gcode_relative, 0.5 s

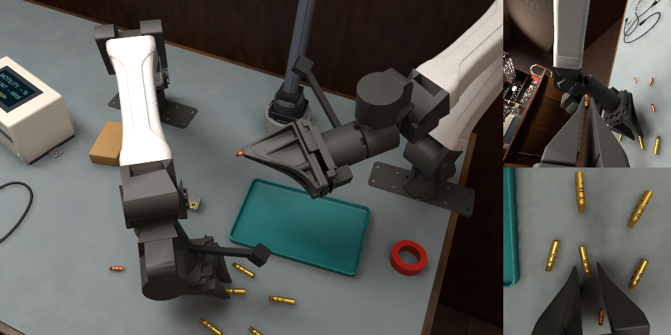R 411 39 21, -8 25 -96, 94 33 1, 25. L 308 37 243, 65 -74 -18, -38 -11 -92, 6. Camera 740 208 736, -61 -24 -75, -38 93 1

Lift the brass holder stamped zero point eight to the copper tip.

T1 G91 G1 X-0.7 Y0.8 Z-7.1 A0.4 B0.0 C0.5 S25.7
T2 G91 G1 X0.0 Y0.0 Z0.0 A0.0 B0.0 C0.0 S0.0
